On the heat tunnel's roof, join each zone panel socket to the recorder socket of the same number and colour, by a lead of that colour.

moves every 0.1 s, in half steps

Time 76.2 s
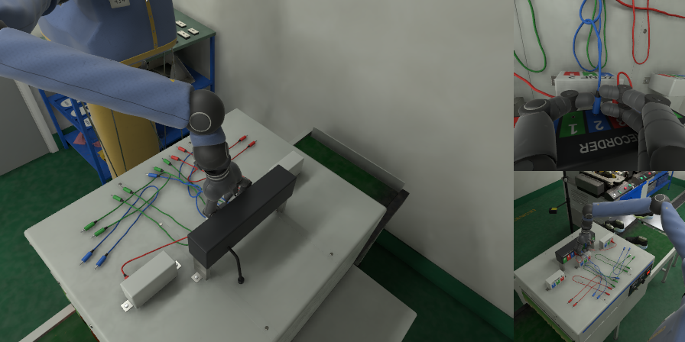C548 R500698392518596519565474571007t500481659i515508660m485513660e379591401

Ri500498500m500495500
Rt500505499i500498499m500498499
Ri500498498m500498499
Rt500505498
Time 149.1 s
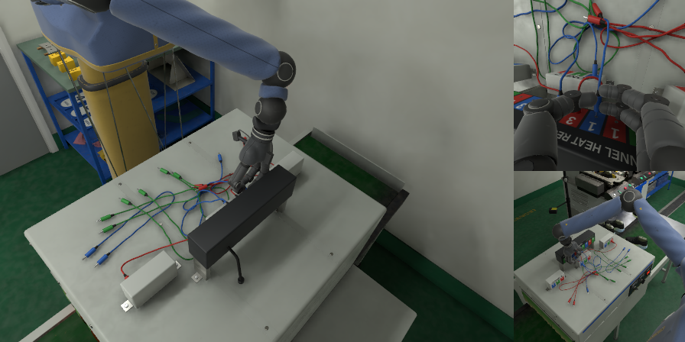C548 R510698405481596480565527571002t500485660i515508661m485511661e426568428

R508498496
R508498496
R508498496
R510498494
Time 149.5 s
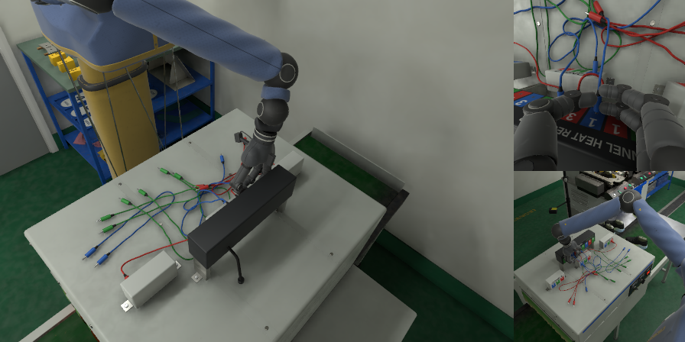C548 R512698404481596480565527571002t500485660i515508661m485511661e428569428

R510498494
R510498494
R512498494
R514498492
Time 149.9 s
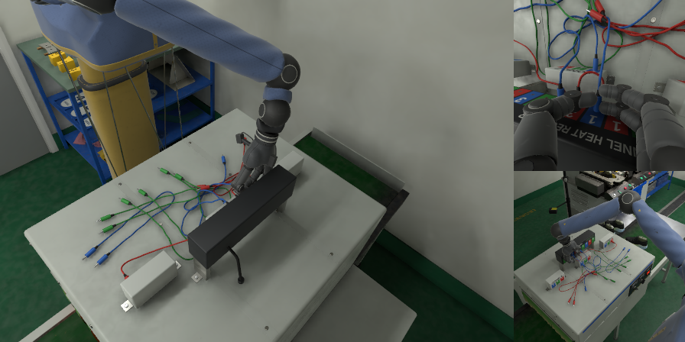C548 R513698403481596480565527571002t500485660i515508661m485511661e429570429

R514498490
R514498490
hold
R512498494
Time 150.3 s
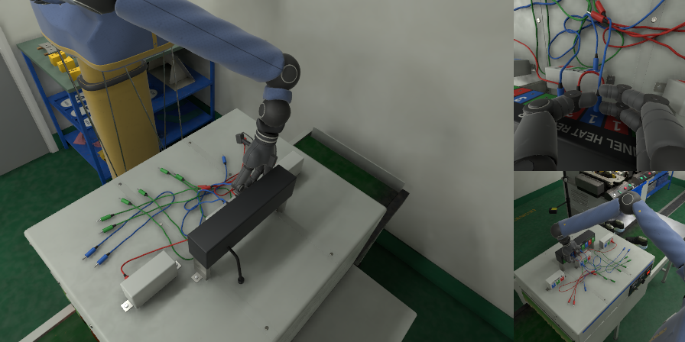C548 R513698403481596480564527572002t500485660i515508661m485510661e430570429

R508498496
R506498498
R504498500
hold
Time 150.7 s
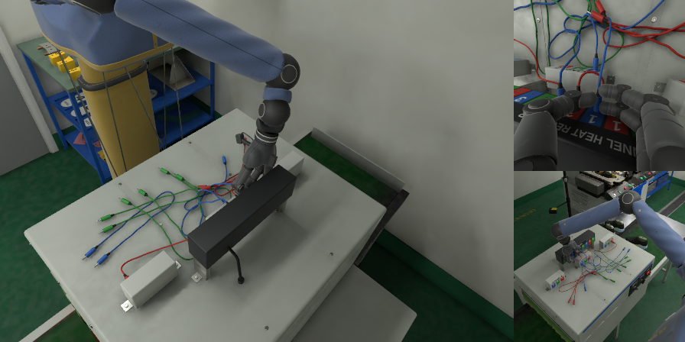C548 R513698403482596480564527572002t500485660i515508661m485510661e429570429

R504498502
hold
hold
R502498504i500484489m500482489
R500498504t500510493i500495494m500492494
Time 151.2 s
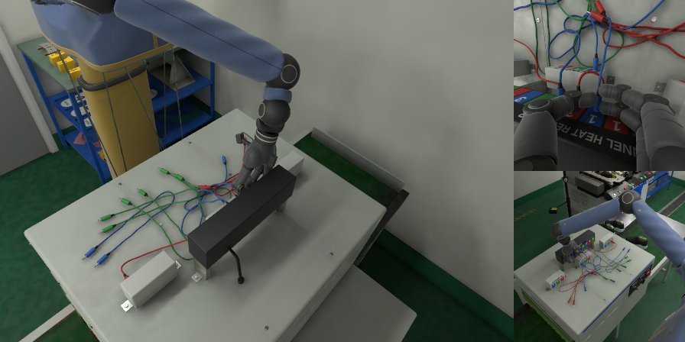C548 R513698403482596480564527571002t500485660i515508661m485510661e429570428

Rt500495498i500511498m500509498
Rt500486500i500514499m500517499
R500496506t500483501i500517500m500517500
R500492506t500484501i500514501m500517500
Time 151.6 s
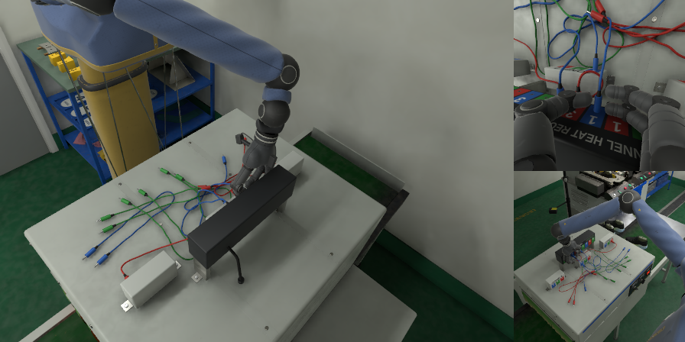C548 R512698403482596480564527572025t500475659i515520660m485523660e428570428

R498478508t500489500m500512500e506492508
R494464514500498500500t500493500e498478508
R485460536502476500500t500499500i500501500m500502500
R475468557504450498500t500504500m500496500
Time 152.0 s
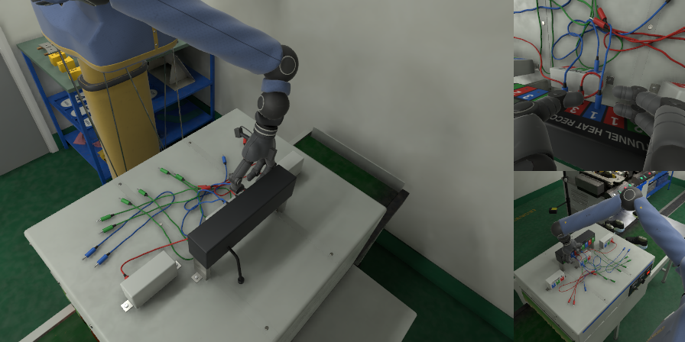C548 R511693406483596479559527576045t500464659i515529660m485534660e425564429

R472484567508430496500t500506500m500495500
R472500565510418496500
R476510559510412498500e437506462
R481512553510412500500e441514462
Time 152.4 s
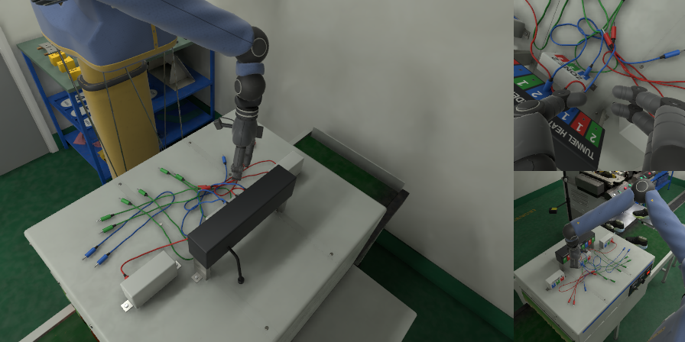C548 R506692419498598479510521597037t500470659i515529660m485529660e411558423

R483516550512412502500e451510471
R483514548510412504500e459506477
R483514548510414504500e459528469
R483512548510414506500e467528473
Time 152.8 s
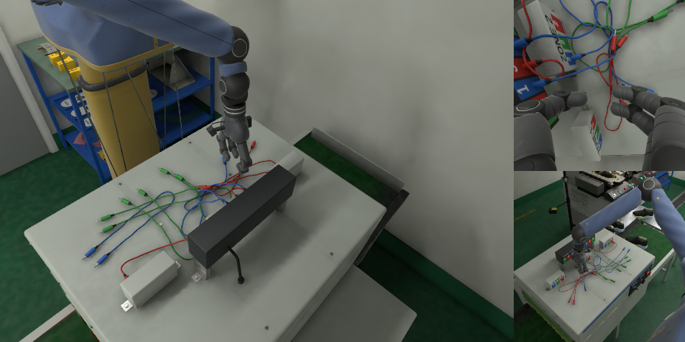C548 R503695427506599486455515588037t500470659i515529660m485529660e402559418

R481516549508412508500
R483514546506412508500e490526484
R483518550506412508500e498530486
R483522552504412510500e512514500
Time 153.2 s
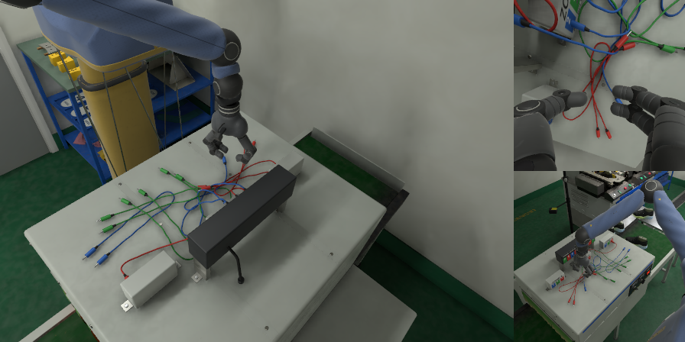C548 R498700438506600497407507537037t500470659i515529660m485529660e400563415

R483524556502416510500e528498513
R482530563502422510500e536496517
R481534555500444506500e530508509
R487536542500470502500e518536494
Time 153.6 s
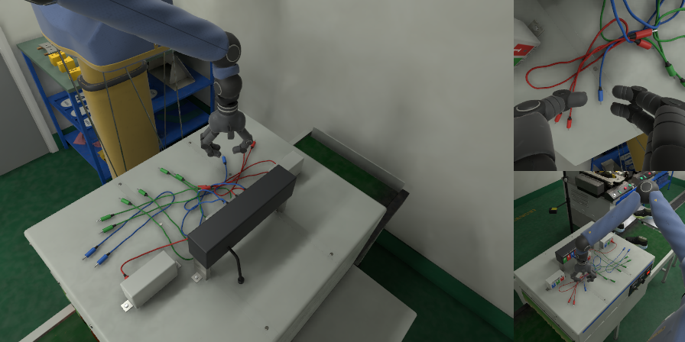C548 R495705448501600500401501488037t500470659i515529660m485529660e406562418

R489532524500488502500e506548484
R494522508e502546484
R498512502
hold
